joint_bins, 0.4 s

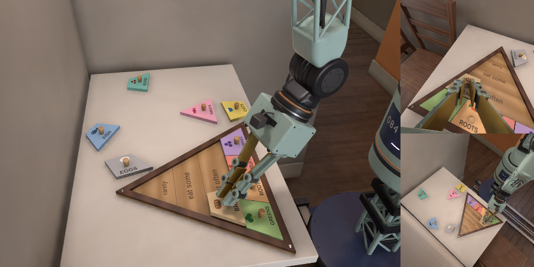R joints -13 48 144 -3 -45 -1, 646 151 64, 51 15 -85, 29 -96 0, 14. Torso joints 153. Camera 787 665 698, -11 -75 -65, -99 14 0

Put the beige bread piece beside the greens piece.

127 133 127 129 124 128 0 128
